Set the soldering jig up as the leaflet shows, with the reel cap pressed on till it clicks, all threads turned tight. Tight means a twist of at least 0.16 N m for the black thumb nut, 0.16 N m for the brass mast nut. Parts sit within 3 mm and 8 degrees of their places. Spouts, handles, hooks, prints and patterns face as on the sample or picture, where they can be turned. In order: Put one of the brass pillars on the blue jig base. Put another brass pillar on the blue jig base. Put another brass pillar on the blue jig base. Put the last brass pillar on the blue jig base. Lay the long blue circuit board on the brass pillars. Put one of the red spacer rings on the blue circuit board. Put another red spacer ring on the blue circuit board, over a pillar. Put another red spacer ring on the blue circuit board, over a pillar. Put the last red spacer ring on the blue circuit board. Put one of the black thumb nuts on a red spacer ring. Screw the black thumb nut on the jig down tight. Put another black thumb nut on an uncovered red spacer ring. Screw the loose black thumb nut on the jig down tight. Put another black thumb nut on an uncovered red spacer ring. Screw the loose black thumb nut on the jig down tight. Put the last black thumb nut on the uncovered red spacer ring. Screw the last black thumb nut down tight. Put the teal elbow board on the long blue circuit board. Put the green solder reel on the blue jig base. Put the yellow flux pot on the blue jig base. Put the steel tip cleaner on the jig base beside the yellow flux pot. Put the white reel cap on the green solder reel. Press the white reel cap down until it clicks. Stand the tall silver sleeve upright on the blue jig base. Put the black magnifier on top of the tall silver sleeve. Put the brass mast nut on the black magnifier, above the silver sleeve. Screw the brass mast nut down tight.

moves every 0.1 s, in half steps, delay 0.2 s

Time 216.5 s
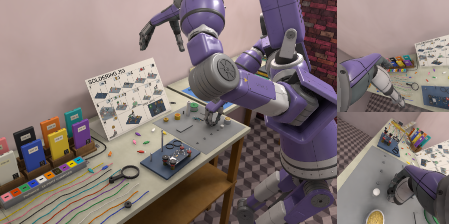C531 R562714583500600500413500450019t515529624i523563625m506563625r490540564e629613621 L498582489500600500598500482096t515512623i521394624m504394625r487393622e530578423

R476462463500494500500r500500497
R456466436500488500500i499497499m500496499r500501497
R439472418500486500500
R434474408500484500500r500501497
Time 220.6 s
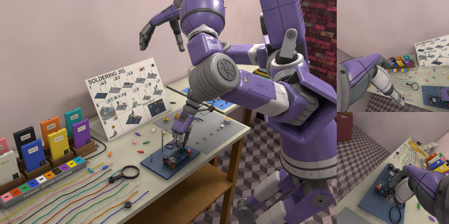C531 R521704523500600500436500423020t515527624i524562625m506563625r490543556e569632605 L499582489500600500598500482096t515512623i521394624m504394625r487393622e530578423

R514500501t500493500i500509500m500508500r500498503
R540498503t500494500m500508500r500499505
R544496506i500507500r500499505
R515498506r500499506
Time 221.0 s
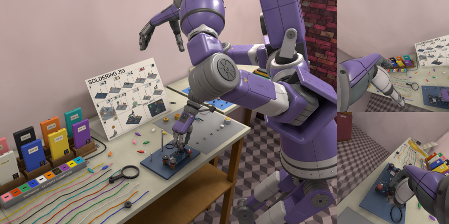C531 R523704523500600500435500424031t515523624i524568625m506570626r490542557e570632605 L498582489500600500598500482096t515512623i521394624m504394625r487393622e530578423

R483502512r500499505
R463502524m500494498r500499504
R463500534m500493498r500499503
R475500537
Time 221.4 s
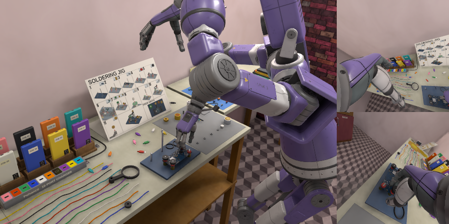C531 R524703525500600500435500424041t515520624i524573625m506578626r490541564e572632607 L499582488500600500598500482096t515512623i521394624m504394625r487393622e530578423

R476502515i499496500m500498500
R467502467i499493500m500501501e458502469
R467500441i499494500m500502501
R491498461i500499500
